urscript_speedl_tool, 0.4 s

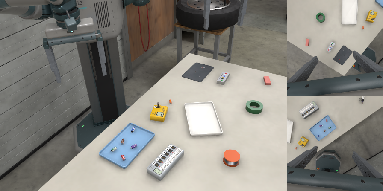R -222 446 727, 0 100 1, -98 0 -20, 128. L 283 451 1049, -3 100 -5, -99 -4 -15, 128. Camera 718, -4 60 80, 100 7 0

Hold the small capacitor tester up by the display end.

speedl(in_tool([-0.029, -0.198, 0.136, 0.03, -0.11, 0.36]), a=5) # right
rq_move(89) # right
speedl(in_tool([0.049, 0.095, 0.038, -0.25, 0.23, 0.58]), a=5) # left
rq_move(159) # left
